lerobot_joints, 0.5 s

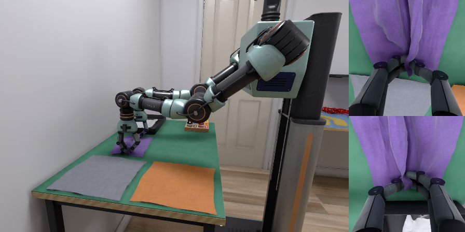R joints 46 -14 47 -10 -92 5, 634 -99 16, 2 1 -100, 100 8 2, 0, tips 0 -6 142, 12 7 144, -12 7 144. L joints 42 -16 54 -11 -96 13, 616 93 19, 1 -1 -100, -100 -7 -1, 0, tips 0 11 142, 12 -2 145, -12 -3 143. Torso joints 668. Base. Camera 277 850 386, 16 -96 -24, -98 -17 2
{"right_j1.pos": 46.0, "right_j2.pos": -14.3, "right_j3.pos": 46.6, "right_j4.pos": -9.8, "right_j5.pos": -92.0, "right_j6.pos": 5.5, "right_grip.pos": 0, "right_thumb_x.pos": 0.0, "right_thumb_y.pos": -6.1, "right_thumb_z.pos": 141.6, "right_index_x.pos": 11.5, "right_index_y.pos": 7.2, "right_index_z.pos": 143.7, "right_middle_x.pos": -11.5, "right_middle_y.pos": 7.4, "right_middle_z.pos": 143.9, "left_j1.pos": 41.8, "left_j2.pos": -15.6, "left_j3.pos": 54.1, "left_j4.pos": -11.3, "left_j5.pos": -95.9, "left_j6.pos": 13.4, "left_grip.pos": 0, "left_thumb_x.pos": 0.0, "left_thumb_y.pos": 11.3, "left_thumb_z.pos": 142.5, "left_index_x.pos": 11.5, "left_index_y.pos": -2.0, "left_index_z.pos": 145.1, "left_middle_x.pos": -11.5, "left_middle_y.pos": -3.0, "left_middle_z.pos": 143.4, "t1.pos": 668.3, "forward.pos": 0.0, "left.pos": 0.0, "turn_left.pos": 0.0}

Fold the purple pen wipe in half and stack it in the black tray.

{"right_j1.pos": 45.5, "right_j2.pos": -14.0, "right_j3.pos": 54.6, "right_j4.pos": -7.0, "right_j5.pos": -98.5, "right_j6.pos": 4.9, "right_grip.pos": 0, "right_thumb_x.pos": 0.0, "right_thumb_y.pos": 8.5, "right_thumb_z.pos": 133.5, "right_index_x.pos": 11.5, "right_index_y.pos": -5.6, "right_index_z.pos": 137.7, "right_middle_x.pos": -11.5, "right_middle_y.pos": -6.2, "right_middle_z.pos": 137.7, "left_j1.pos": 42.3, "left_j2.pos": -15.3, "left_j3.pos": 60.6, "left_j4.pos": -8.5, "left_j5.pos": -101.6, "left_j6.pos": 12.1, "left_grip.pos": 0, "left_thumb_x.pos": 0.0, "left_thumb_y.pos": -6.0, "left_thumb_z.pos": 133.5, "left_index_x.pos": 11.5, "left_index_y.pos": 15.1, "left_index_z.pos": 136.1, "left_middle_x.pos": -11.5, "left_middle_y.pos": 8.3, "left_middle_z.pos": 137.7, "t1.pos": 668.6, "forward.pos": 0.0, "left.pos": -0.1, "turn_left.pos": 0.0}
